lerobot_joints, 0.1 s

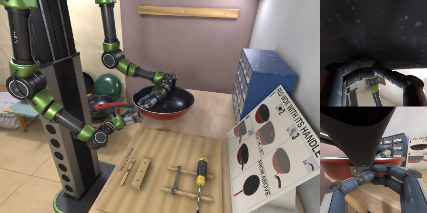R joints -15 -20 70 111 -81 -59, 327 16 940, 69 66 29, 67 -74 8, 0, tips 0 -7 130, 12 8 131, -12 2 128. L joints 1 -6 87 -98 91 -38, 328 20 954, -58 -70 -41, 65 -71 28, 0, tips 0 7 128, 12 -9 130, -12 -3 128. Torso joints 753. Base. Camera 699 -742 1439, -29 82 -49, 94 34 2
{"right_j1.pos": -15.2, "right_j2.pos": -20.0, "right_j3.pos": 69.9, "right_j4.pos": 111.4, "right_j5.pos": -80.7, "right_j6.pos": -58.7, "right_grip.pos": 0, "right_thumb_x.pos": 0.0, "right_thumb_y.pos": -7.3, "right_thumb_z.pos": 129.7, "right_index_x.pos": 11.5, "right_index_y.pos": 8.4, "right_index_z.pos": 131.3, "right_middle_x.pos": -11.5, "right_middle_y.pos": 1.9, "right_middle_z.pos": 128.0, "left_j1.pos": 1.0, "left_j2.pos": -5.9, "left_j3.pos": 86.7, "left_j4.pos": -98.3, "left_j5.pos": 91.2, "left_j6.pos": -38.3, "left_grip.pos": 0, "left_thumb_x.pos": 0.0, "left_thumb_y.pos": 7.2, "left_thumb_z.pos": 127.8, "left_index_x.pos": 11.5, "left_index_y.pos": -9.1, "left_index_z.pos": 130.3, "left_middle_x.pos": -11.5, "left_middle_y.pos": -3.3, "left_middle_z.pos": 128.2, "t1.pos": 753.4, "forward.pos": 0.0, "left.pos": 0.0, "turn_left.pos": 0.0}

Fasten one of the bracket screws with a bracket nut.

{"right_j1.pos": -15.3, "right_j2.pos": -20.2, "right_j3.pos": 70.2, "right_j4.pos": 111.3, "right_j5.pos": -80.4, "right_j6.pos": -58.3, "right_grip.pos": 0, "right_thumb_x.pos": 0.0, "right_thumb_y.pos": -1.0, "right_thumb_z.pos": 125.2, "right_index_x.pos": 11.5, "right_index_y.pos": -1.4, "right_index_z.pos": 125.4, "right_middle_x.pos": -11.5, "right_middle_y.pos": 1.0, "right_middle_z.pos": 127.2, "left_j1.pos": 1.2, "left_j2.pos": -3.1, "left_j3.pos": 80.3, "left_j4.pos": -88.9, "left_j5.pos": 101.7, "left_j6.pos": -61.4, "left_grip.pos": 0, "left_thumb_x.pos": 0.0, "left_thumb_y.pos": 1.8, "left_thumb_z.pos": 124.1, "left_index_x.pos": 11.5, "left_index_y.pos": -1.7, "left_index_z.pos": 126.8, "left_middle_x.pos": -11.5, "left_middle_y.pos": -3.1, "left_middle_z.pos": 127.8, "t1.pos": 753.4, "forward.pos": 0.0, "left.pos": 0.0, "turn_left.pos": 0.0}
